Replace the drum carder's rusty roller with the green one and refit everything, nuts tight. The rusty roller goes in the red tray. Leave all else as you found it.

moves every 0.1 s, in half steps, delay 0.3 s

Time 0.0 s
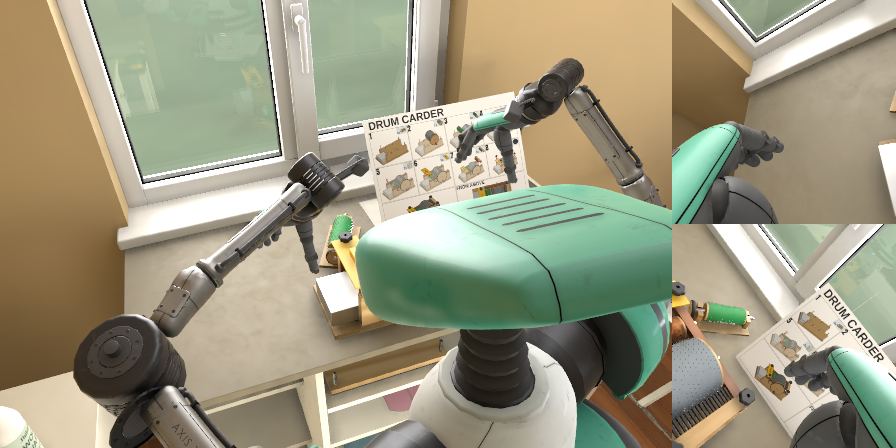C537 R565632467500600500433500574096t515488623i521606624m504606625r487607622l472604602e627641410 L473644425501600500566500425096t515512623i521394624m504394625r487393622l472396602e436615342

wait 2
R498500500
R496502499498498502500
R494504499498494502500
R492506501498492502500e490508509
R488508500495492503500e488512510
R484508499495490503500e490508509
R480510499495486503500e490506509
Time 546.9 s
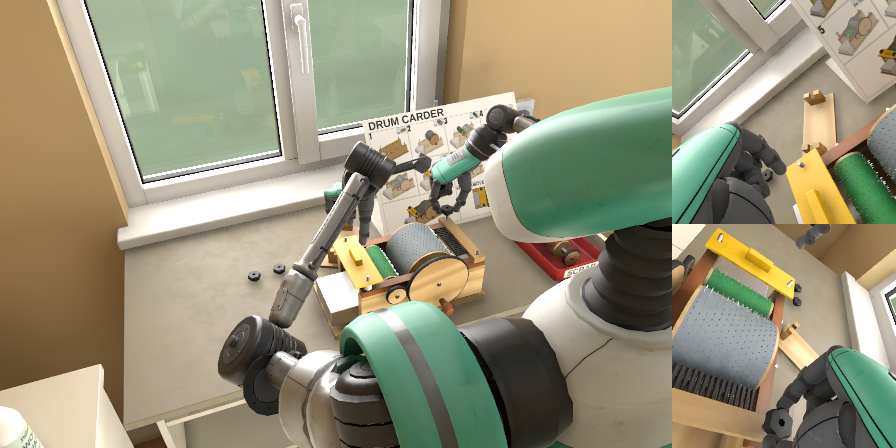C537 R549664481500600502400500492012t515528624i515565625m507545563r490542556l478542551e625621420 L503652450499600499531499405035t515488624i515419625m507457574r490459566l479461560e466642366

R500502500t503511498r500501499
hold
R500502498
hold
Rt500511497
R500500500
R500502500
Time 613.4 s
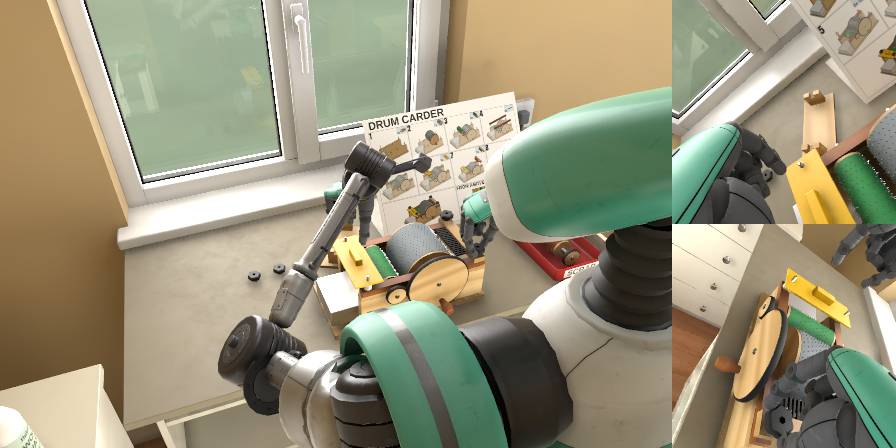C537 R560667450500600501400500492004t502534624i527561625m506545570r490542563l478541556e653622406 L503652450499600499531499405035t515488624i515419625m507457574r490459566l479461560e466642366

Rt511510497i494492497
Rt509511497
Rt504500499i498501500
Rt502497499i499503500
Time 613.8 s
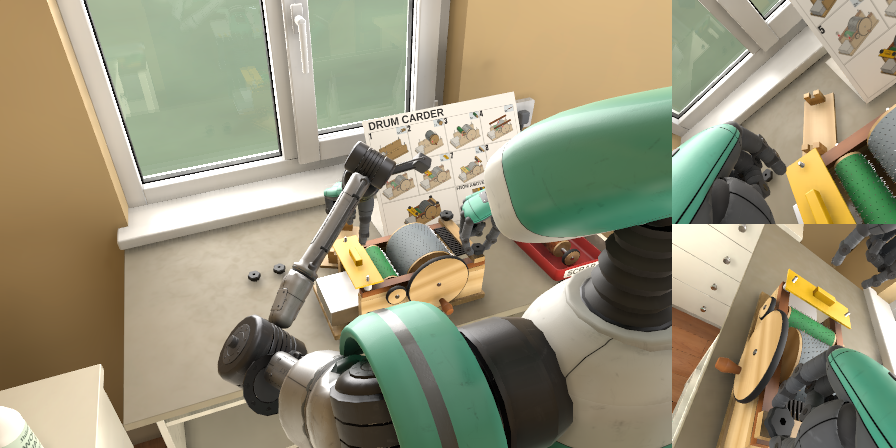C537 R560667449500600501400500492011t511529624i518566625m506545570r490542563l478541556e653622406 L502652450499600499531499405035t515488624i515419625m507457574r490459566l479461560e466642366

Rt501496500i499505500
Rt497497500i502503500
Rt491499500i509500500
Rt485504500i515496500
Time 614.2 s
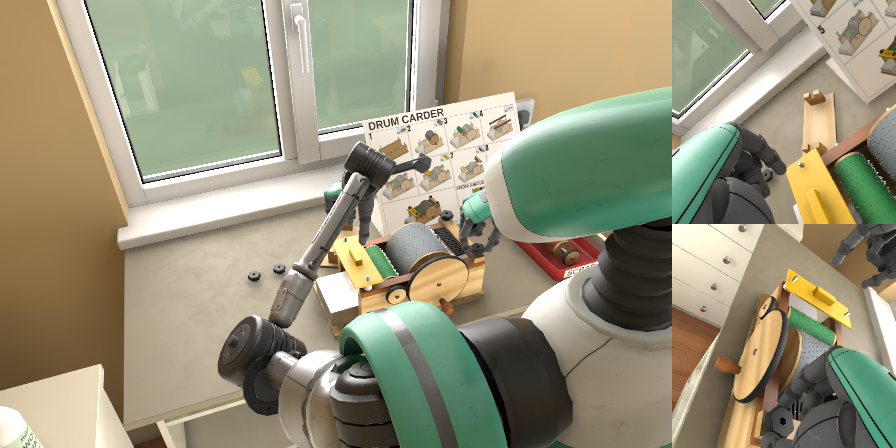C537 R560667449500600501400500492014t516527624i515569625m506545570r490542563l478541556e653622406 L502652450499600499531499405035t515488624i515419625m507457574r490459566l479461560e466642366

Rt484508500i514493500
Rt491509500i508492500
Rt500510500i500491499
Rt507510499i495490498
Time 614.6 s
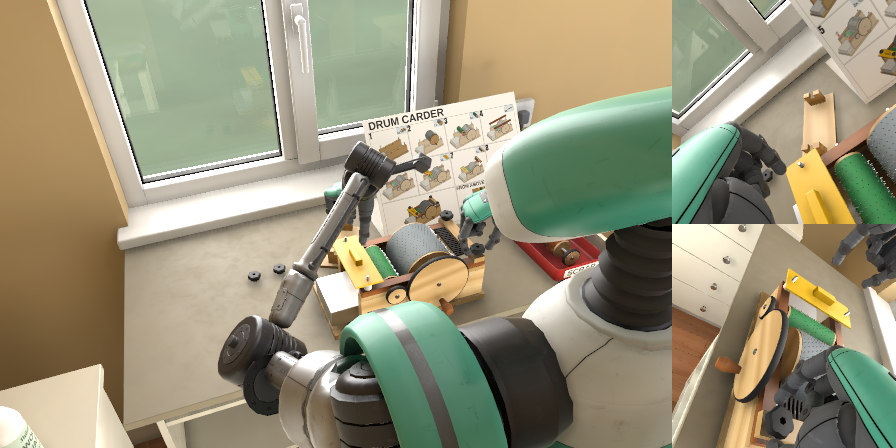C537 R560667450500600501400500492014t504527624i527569625m506545570r490542563l478541556e653622406 L503652450499600499531499405035t515488624i515419625m507457574r490459566l479461560e466642366

Rt508510499i494490498
Rt509506499i496494498
Rt510506499i496495498
Rt511506499i495495498
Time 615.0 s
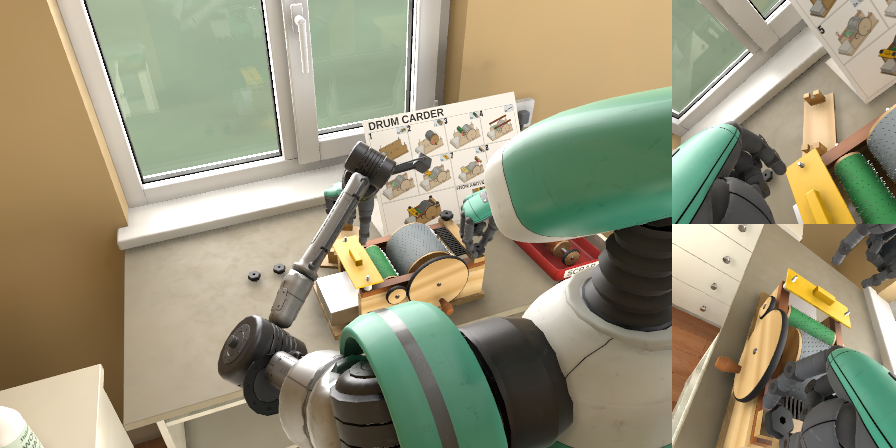C537 R560667450500600501400500492001t500535624i529560625m506545570r490542563l478541556e653622406 L503652450499600499530499405035t515488624i515419625m507457574r490459566l479461560e466642366

Rt511506498i494496497
Rt512507498i493495497
Rt512508497i493494497
Rt512509497i494493498
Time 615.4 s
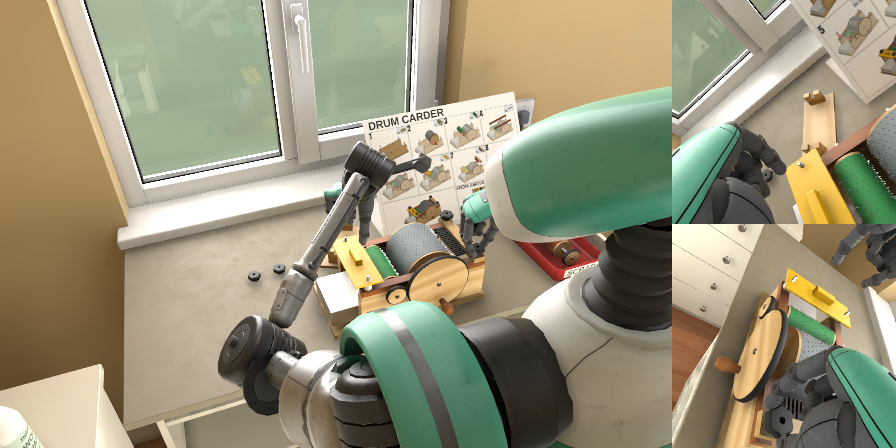C537 R560667450500600501400500492005t503533624i526562625m506545570r490542563l478541556e653622406 L502652450499600499531499405035t515488624i515419625m507457574r490459566l479461560e466642366

Rt510510497i496492498
Ri498491498
Rt503499500i498502500
Rt501496500i498505500
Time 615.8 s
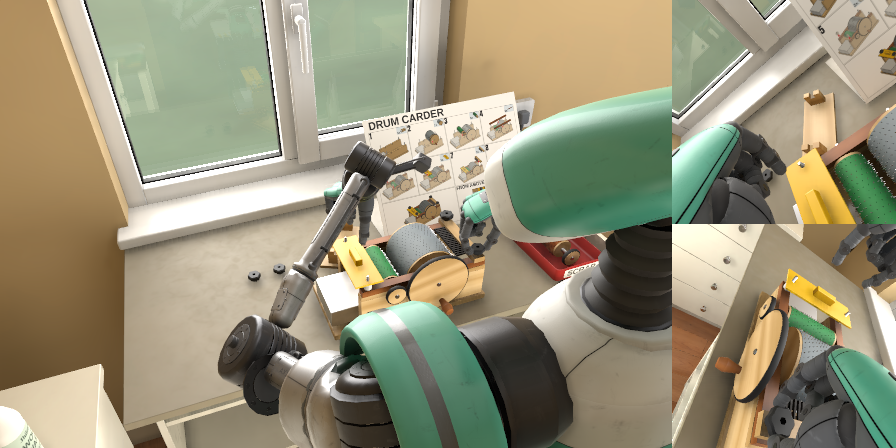C537 R560667450500600501400500492011t513530624i518566625m506545570r490542563l478541556e653622406 L502652450499600499531499405035t515488624i515419625m507457574r490459566l479461560e466642366

Rt499496500i499504500
Rt493497500i505502500
Rt486502500i512498500
Rt484506500i516493500
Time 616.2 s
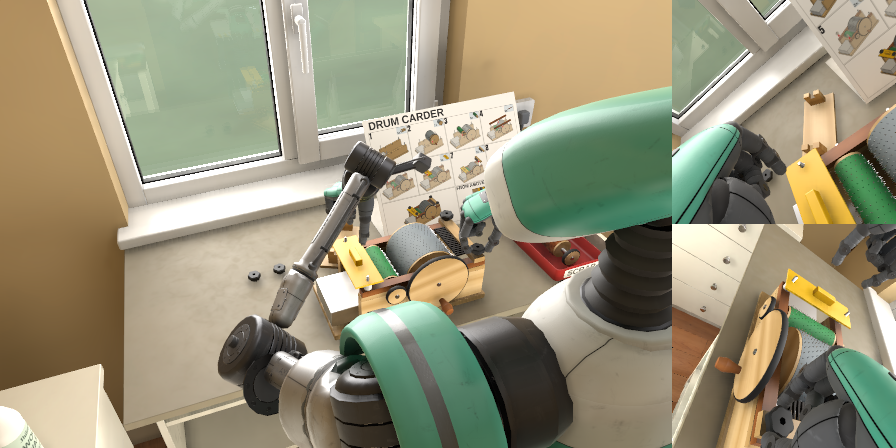C537 R560667449500600501400500492015t517527624i515570625m506545570r490542563l478541556e653622406 L503652450499600499531499405035t515488624i515419625m507457574r490459566l479461560e466642366

Rt488509500i511492500
Rt497509499i504492499
Rt505510499i497491498
Rt508510499i494490498
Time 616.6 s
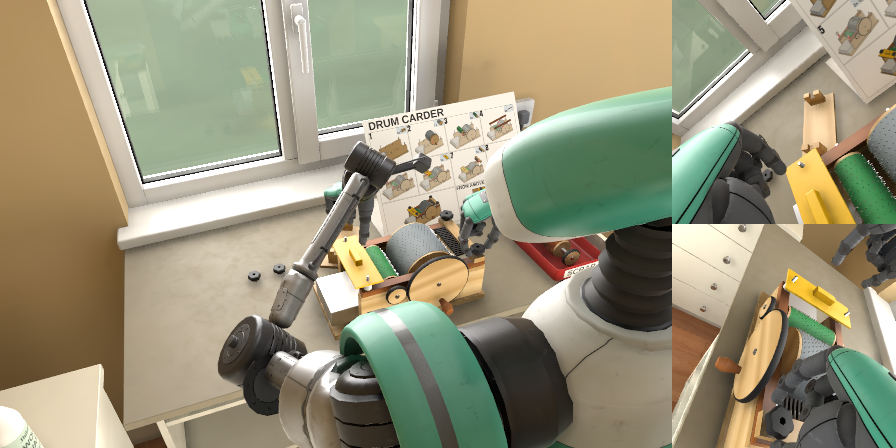C537 R560667450500600501400500492012t501529625i529567625m506545570r490542563l478541556e653622406 L503652450499600499531499405035t515488624i515419625m507457574r490459566l479461560e466642366

Rt509507500i495494499
Rt509506499
Rt510506499i496495498
Rt511506498i495495497
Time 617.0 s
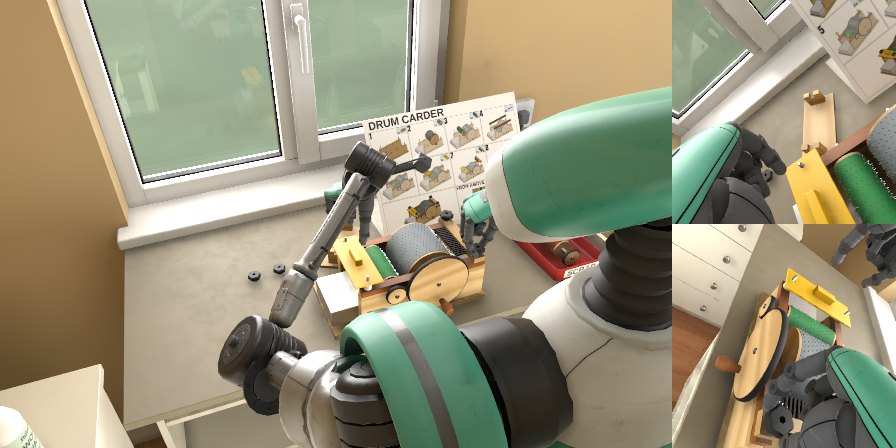C537 R560667450500600501400500492002t500535624i528560625m506545570r490542563l478541556e653622406 L503652450499600499530499405035t515488624i515419625m507457574r490459566l479461560e466642366

Rt511507498i493495497
Rt512507497i492495497
Rt512508497i493493497
Rt511510497i494492498
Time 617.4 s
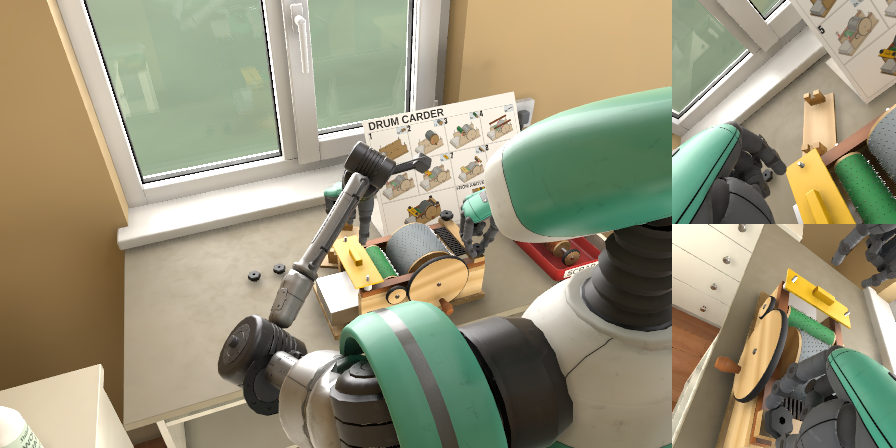C537 R560667450500600501400500492006t504532624i526562625m506545570r490542563l478541556e653622406 L503652450499600499531499405035t515488624i515419625m507457574r490459566l479461560e466642366

Rt509511497i497491498
Rt504500500i498501500
Rt502497500i500504500
Rt500496500i499504500
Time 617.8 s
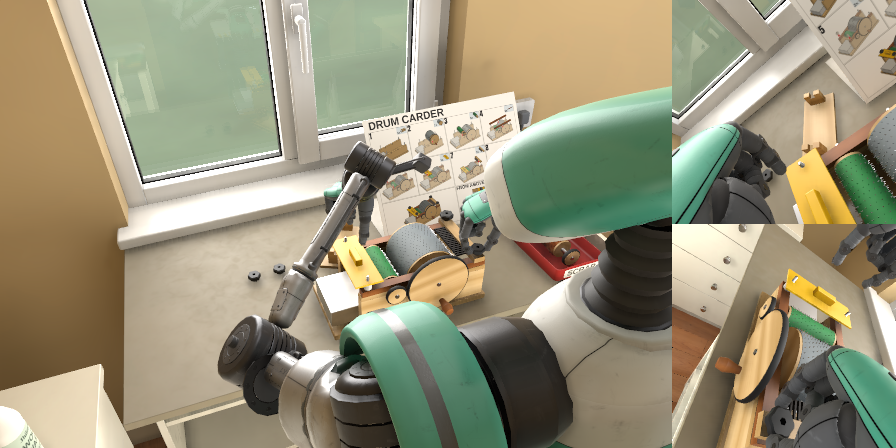C537 R560667450500600501400500492011t515529624i515567625m506545570r490542563l478541556e653622406 L502652450499600499531499405035t515488624i515419625m507457574r490459566l479461560e466642366

Rt496497500i503503500
Rt489500500i510500500
Rt484505500i515495500
Rt485508500i514492500
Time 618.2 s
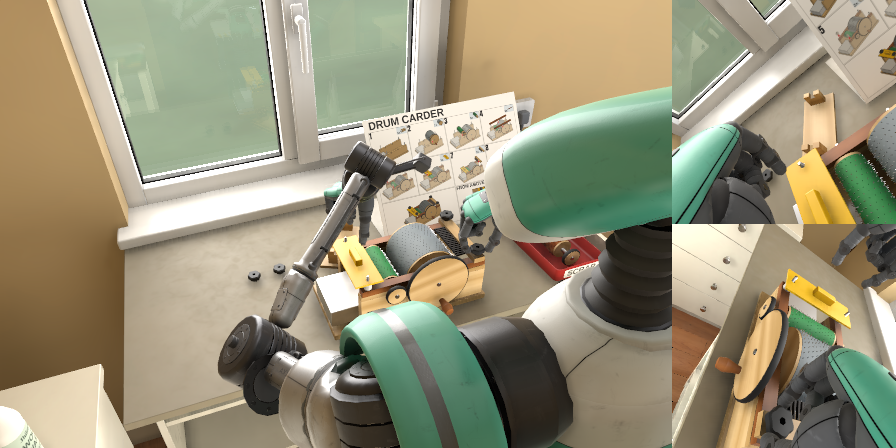C537 R560667450500600501400500492016t517526624i515571625m506545570r490542563l478541556e653622406 L503652450499600499531499405035t515488624i515419625m507457574r490459566l479461560e466642366

Rt493509499i507492499
Rt502510499i499491498
Rt507510499i494490498
Rt509507500
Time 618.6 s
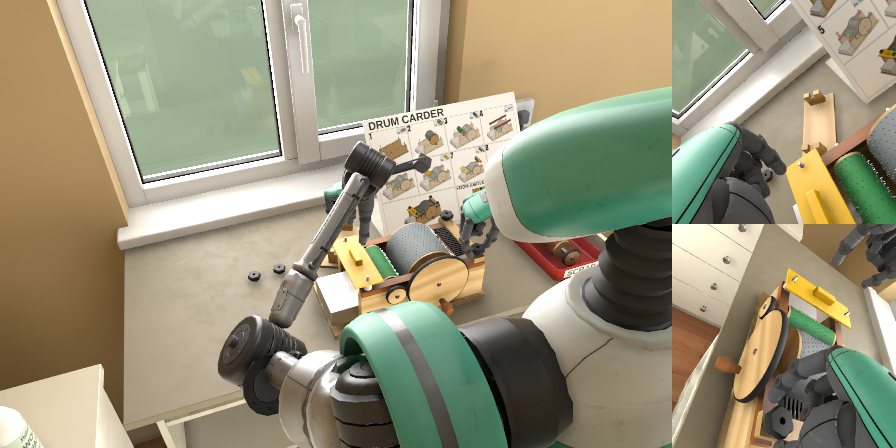C537 R560667450500600501400500492009t499531625i531565625m506545570r490542563l478541556e653622406 L503652450499600499531499405035t515488624i515419625m507457574r490459566l479461560e466642366

Rt509506500i496495499
Rt509506499i495495498
Rt510506499i494495498
Rt511506498i494495498
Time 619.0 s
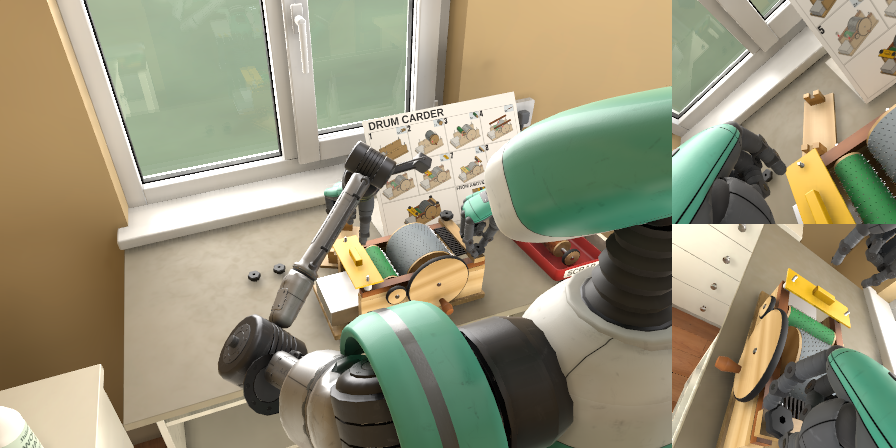C537 R560667450500600501400500492002t501535624i529560625m506545570r490542563l478541556e653622406 L503652450499600499531499405035t515488624i515419625m507457574r490459566l479461560e466642366

Rt512507497i494495497
Rt512508497i493494497
Rt511510497i494493497
Rt509511497
